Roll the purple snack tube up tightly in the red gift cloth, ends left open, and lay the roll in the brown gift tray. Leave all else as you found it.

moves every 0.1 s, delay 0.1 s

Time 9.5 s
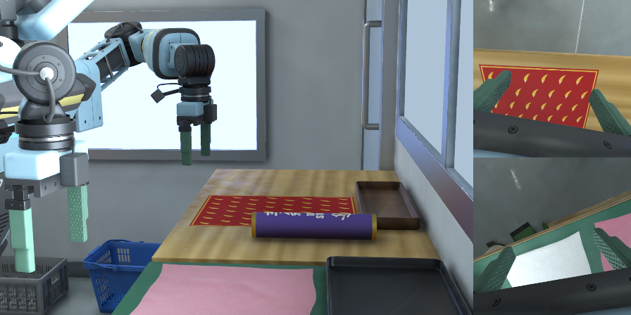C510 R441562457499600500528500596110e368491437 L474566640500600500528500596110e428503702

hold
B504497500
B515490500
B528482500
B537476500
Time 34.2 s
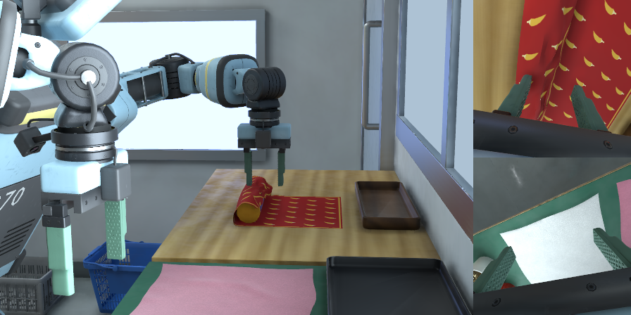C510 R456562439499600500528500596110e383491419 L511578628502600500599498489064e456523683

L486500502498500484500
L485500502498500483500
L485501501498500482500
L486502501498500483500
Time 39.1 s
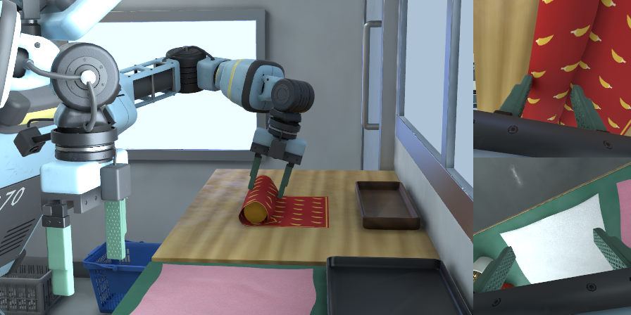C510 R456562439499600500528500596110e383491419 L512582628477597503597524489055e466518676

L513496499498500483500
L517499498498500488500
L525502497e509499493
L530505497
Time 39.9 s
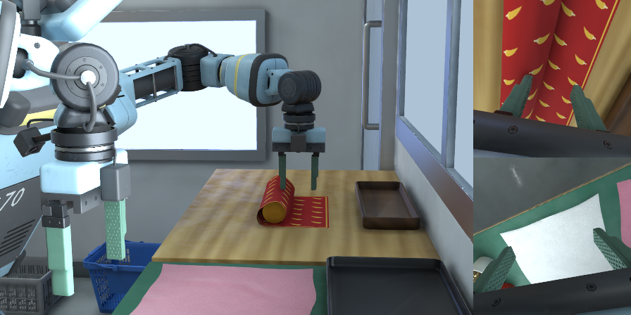C510 R456562439499600500528500596110e383491419 L530580626499600500599501489054e469517673

L502493500
hold
L500500500
hold
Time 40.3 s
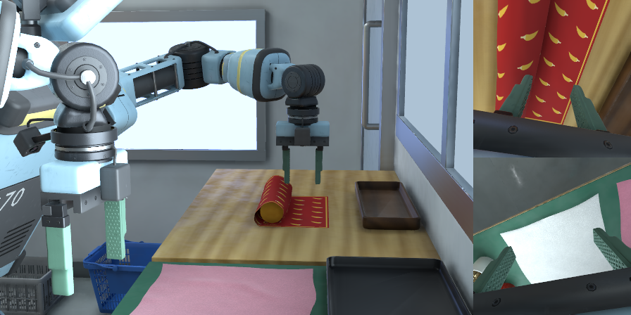C510 R456562439499600500528500596110e383491419 L531576626500600500599500489054e469515672

hold
hold
hold
hold
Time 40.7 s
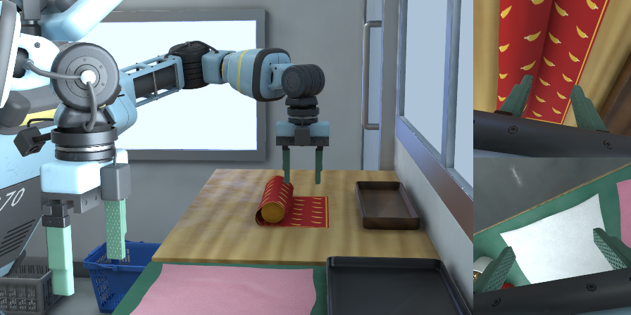C510 R456562439499600500528500596110e383491419 L531576626500600500599500489054e469515672

hold
hold
hold
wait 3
L486500502500500500460
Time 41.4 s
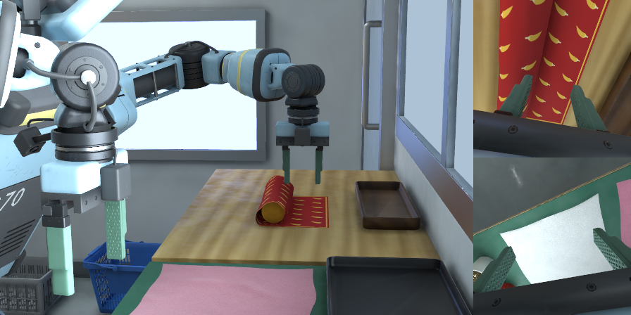C510 R456562439499600500528500596110e383491419 L531576626500600500599500489054e469515672

L471500503500500500460
L459500505500500500460
L454501506500500500464
L459507505
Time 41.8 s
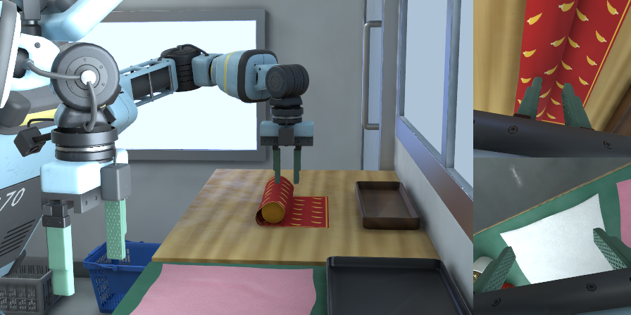C510 R456562439499600500528500596110e383491419 L521576627500600500599500489022e462518679

L470512503
L494511500
L516507498
L527502497
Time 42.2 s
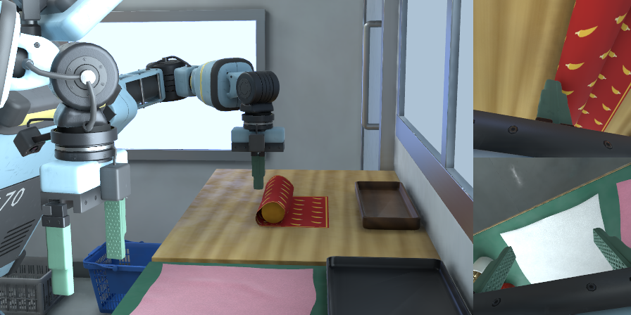C510 R456562439499600500528500596110e383491419 L509580629501600500599499489000e455525684

L529498497e519490486
L530498497
L530502497
L530504497
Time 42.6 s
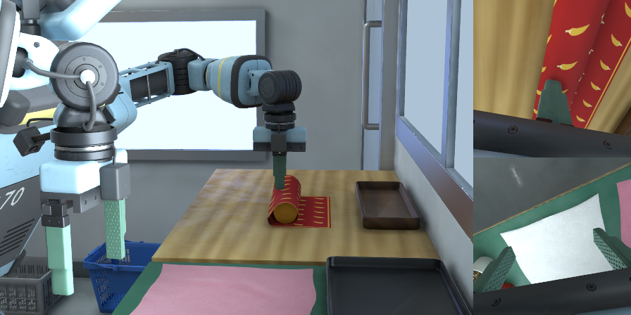C510 R456562439499600500528500596110e383491419 L521579627500600500599500489000e463519678

L530505497
L529508497
L527508497
L518499499
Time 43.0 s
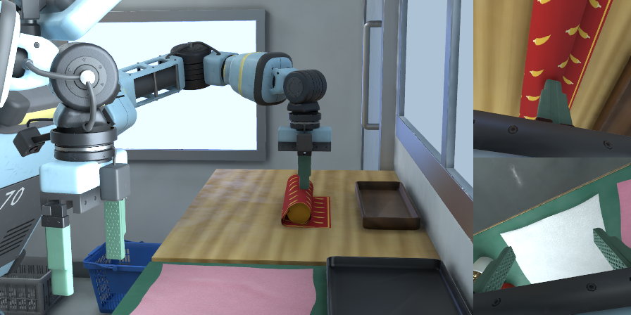C510 R456562439499600500528500596110e383491419 L533579626500600500599500489000e471515670

L509489500
L503487499
hold
hold
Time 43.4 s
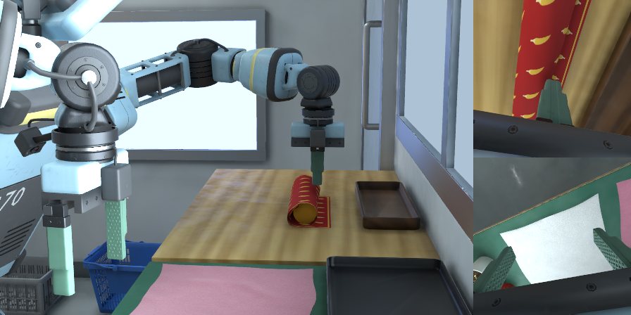C510 R456562439499600500528500596110e383491419 L539577625500600500599500489000e474514667

hold
hold
L487500502500500496500
L473500503499500492500
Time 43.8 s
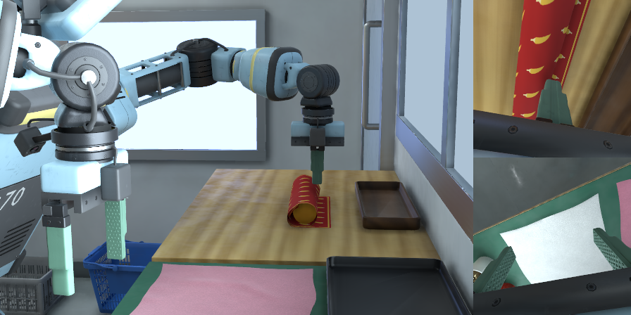C510 R456562439499600500528500596110e383491419 L539576625500600500599500489000e474514667

L461499505498501488500
L459501505498500487500
L476511502499500491500
L499519499500500496500
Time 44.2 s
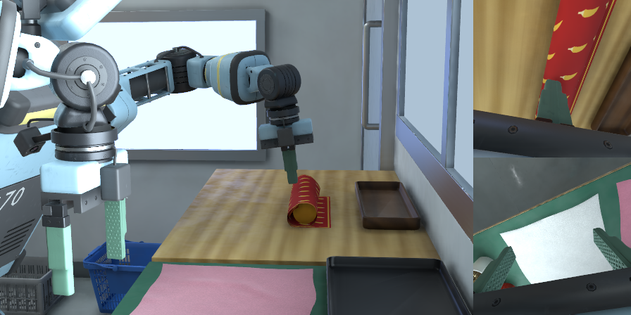C510 R456562439499600500528500596110e383491419 L524576627516599498598483489000e459520681

L517514497
L527501497e517491487
L530496497e520492484
L530496497
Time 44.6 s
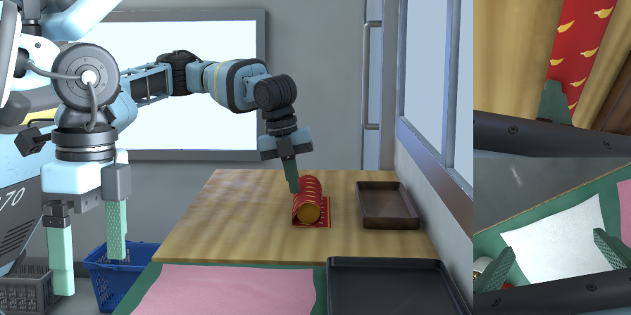C510 R456562439499600500528500596110e383491419 L529581626520598498597480489000e462520680

L531498496
L531500496
L530503497
L527505497
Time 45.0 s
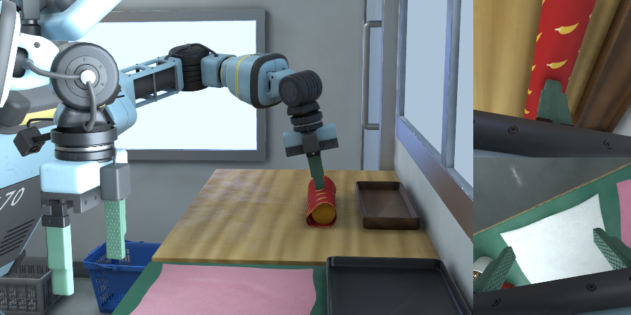C510 R456562439499600500528500596110e383491419 L543579625520598498597480489000e470516672

L521508498
L515509499
L509499500
L505489500
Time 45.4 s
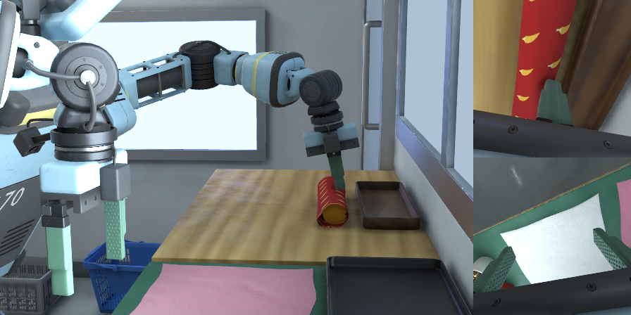C510 R456562439499600500528500596110e383491419 L553579623521598498597479489000e476515665

L503488500
L500494500
hold
hold
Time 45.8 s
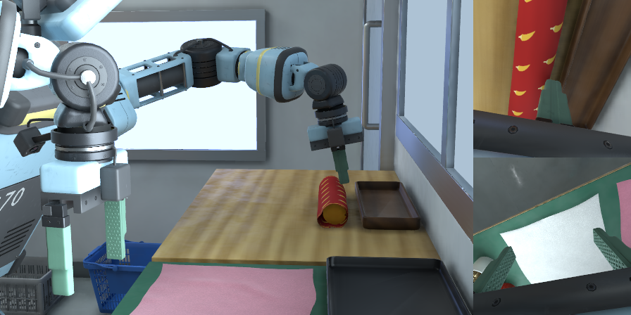C510 R456562439499600500528500596110e383491419 L554576623520598498597480489000e477514664

hold
hold
L486501502
L473503503
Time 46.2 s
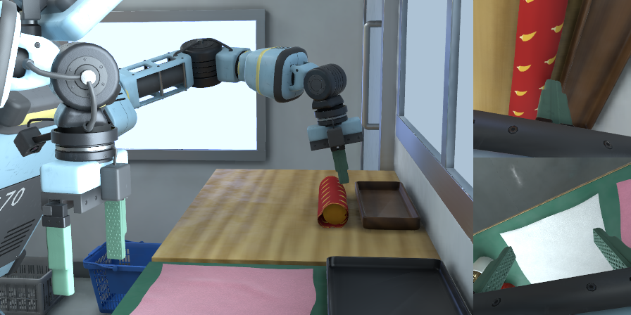C510 R456562439499600500528500596110e383491419 L554576623520598498597480489000e477514664

L479508502
L495511501
L509509499
L517501498
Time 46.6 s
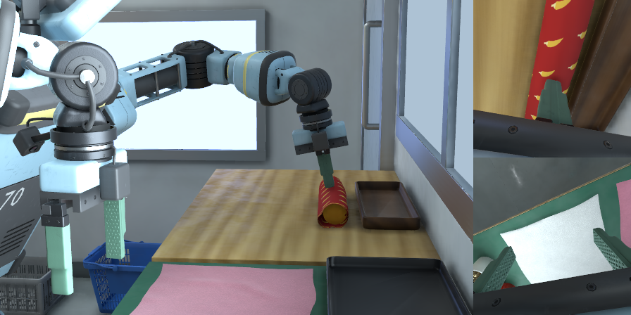C510 R456562439499600500528500596110e383491419 L546579624520598498597480489000e472515669

L516494498
L512489498
L507491499
hold
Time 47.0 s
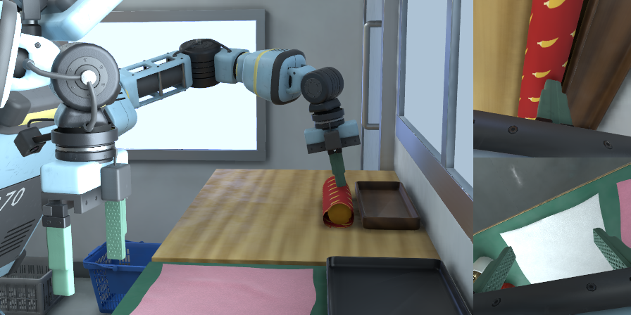C510 R456562439499600500528500596110e383491419 L552578624520598498597480489000e476513665

hold
hold
L492499501499500494540
L484500502499500488540
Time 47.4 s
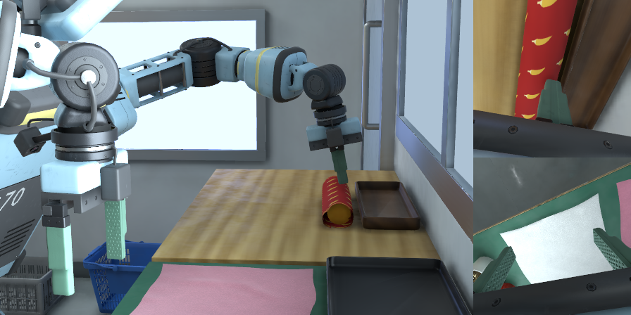C510 R456562439499600500528500596110e383491419 L553576624520598498597480489000e476513664

L482503503498500486540
L486508501498500487540
L496515499499500492537
L505520499e503510500
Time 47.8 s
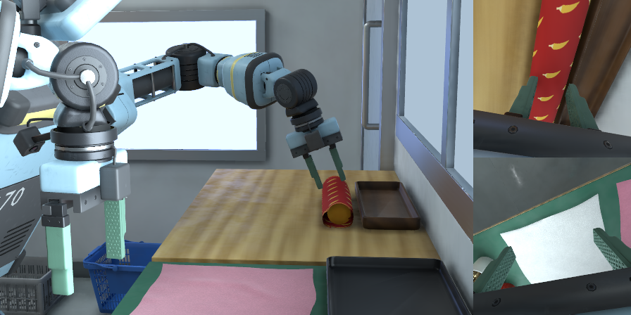C510 R456562439499600500528500596110e383491419 L547577625538592496592462490048e466517675

L509521499e507507496
L509519499
L505511499
L501504500
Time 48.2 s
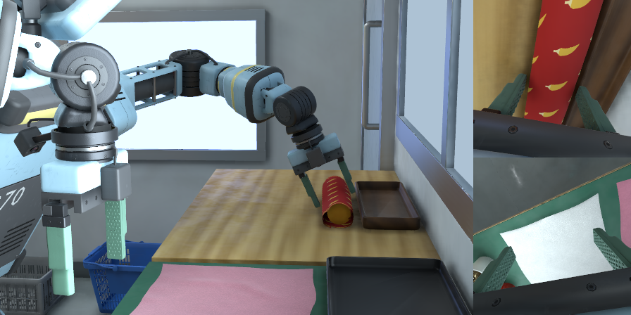C510 R456562439499600500528500596110e383491419 L550586624540591496591460490070e469520674

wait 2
L500500500
hold
L500500500500500499476
hold
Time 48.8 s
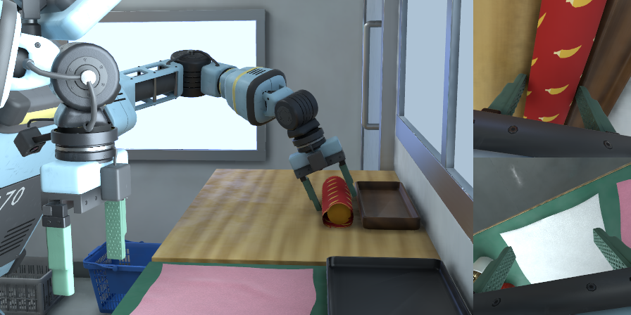C510 R456562439499600500528500596110e383491419 L550587624540591496591460490070e469520674

hold
hold
hold
hold
L500493500
